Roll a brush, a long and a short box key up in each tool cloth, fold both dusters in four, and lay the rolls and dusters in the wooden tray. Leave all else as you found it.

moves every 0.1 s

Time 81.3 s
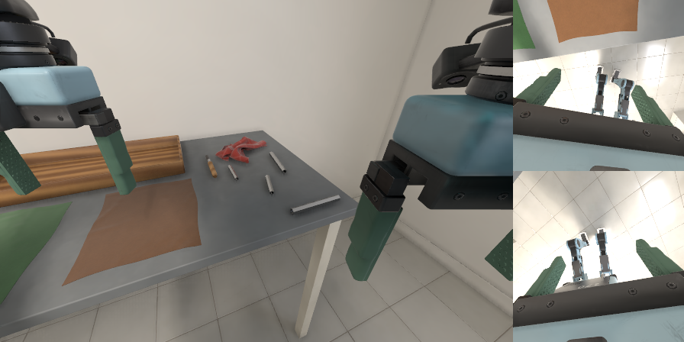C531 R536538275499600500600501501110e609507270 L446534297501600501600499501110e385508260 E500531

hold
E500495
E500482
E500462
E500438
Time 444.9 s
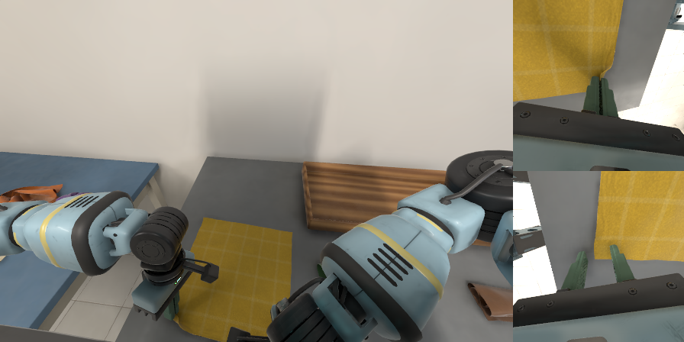C542 R515628263499600506485494599036e580549294 L455625277490595471470469410002e385566288 E507541

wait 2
R500500500
R500501500
R500502500
R500503500
R500503500
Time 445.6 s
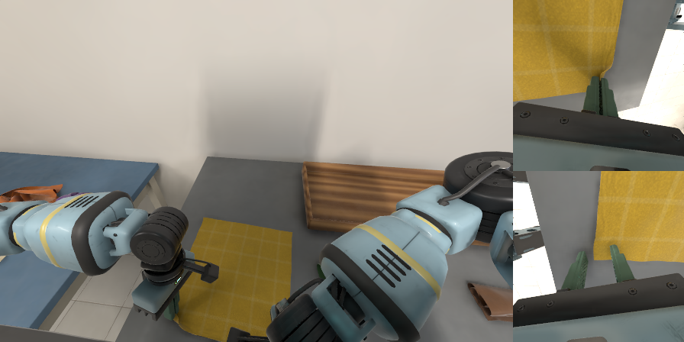C542 R515628263499600505485494599036e580550294 L455625277490595471470469410002e384566288 E507541

hold
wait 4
R500502500501500501494
hold
R500502502501500500494
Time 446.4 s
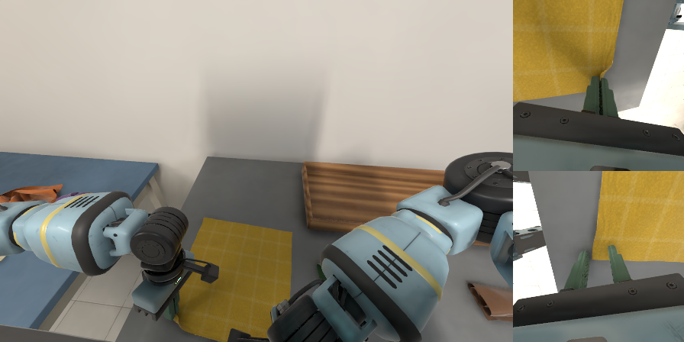C542 R515628262499600505485494599030e580550294 L455625277490595471470469410002e384566288 E507541

hold
R500502503501500500494
hold
R500503502501500500494
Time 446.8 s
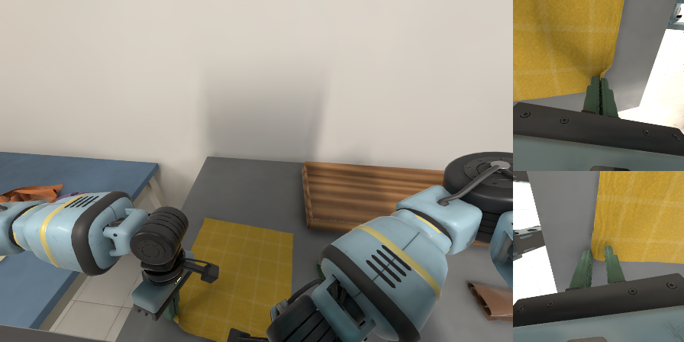C542 R515628262499600505485494599020e580550294 L455625277490595471470469410002e385566288 E507541

hold
R500502501500500500495
hold
R500503500500500500497
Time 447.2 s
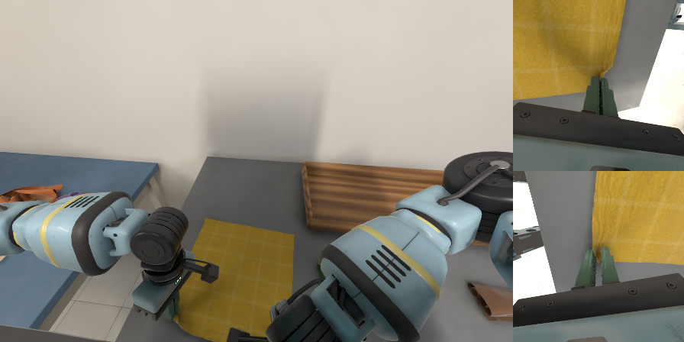C542 R514628263499600506485494599010e580550294 L455625277490595471470469410002e385566288 E507541

hold
R501503500499500500497
hold
R500502500500500500500
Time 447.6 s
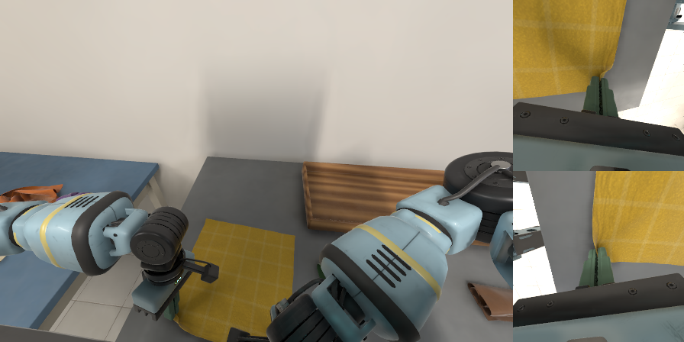C542 R514628263499600506485494599002e580550294 L455625277490595471470469410002e385566288 E507541

hold
R501503500500500500497
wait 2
R501503501500500500504
hold
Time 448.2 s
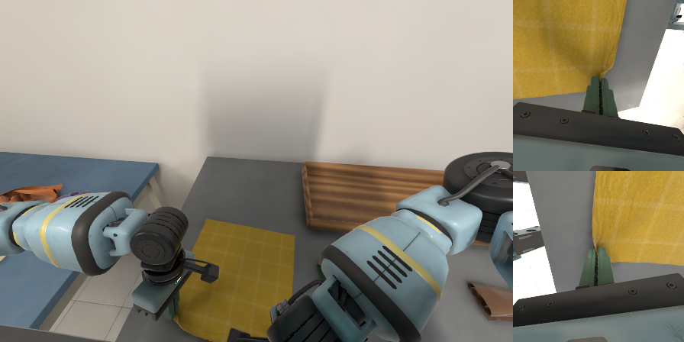C542 R514628263499600506484494599002e580550294 L455625277490595471470469410002e385566288 E507541

hold
hold
R501502500
hold
R500503501
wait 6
R501496503498501500500 L500495502
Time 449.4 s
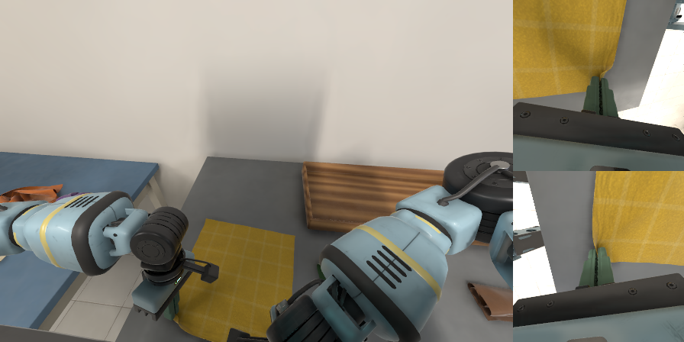C542 R514628263499600506485494599002e580550294 L455625277490595471470469410002e385566288 E507541

R501489505496502500500 L501489505501500499500
R502480508495502499500 L502483509503500499500
R502474511494503499500 L502479511504500499500
R503473515493504499500 L502478514503499499500
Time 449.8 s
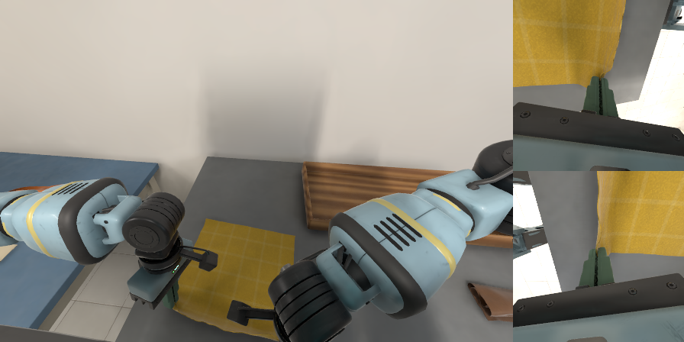C542 R515619267500600498489502599002e585544293 L456617281492597475470474408002e384562289 E507541

R503476518493504499500 L503479517503498499500e501485504
R504479521494505500500 L504481521502498499500e502485505
R504481523495507500500 L505482523502497499500
R505484526496507500500 L505485525502496500500
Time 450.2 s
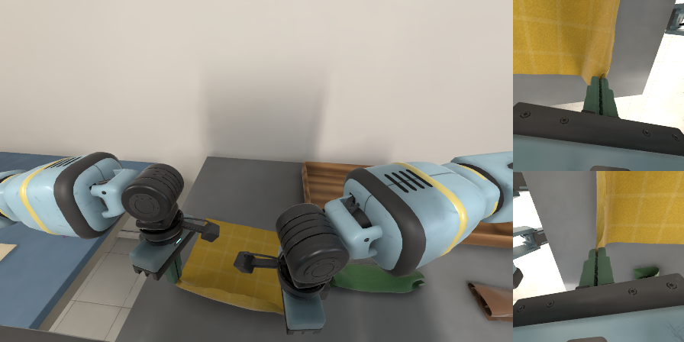C542 R517609276500599489498511599002e592539290 L458608290494597478474478406002e385556290 E507541

R505487527496507500500 L505488527502496500500
R505491529496507500500 L506491528500496500500
R506495530496507500500e505498497 L506494529499496500500
R506498530496507500500 L506498529499497500500
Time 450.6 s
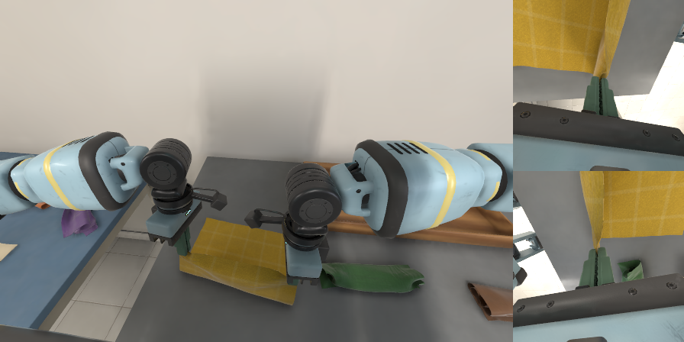C542 R519606289498598483508518598002e596538289 L460605303496597477479477405002e388554293 E507541

R506500530497507500500 L506501529499497501500
R505504530497507500500 L506505529498496501500
R505507530497507501500 L505507528498496500500
R505511528496506501500 L505511527499496500500
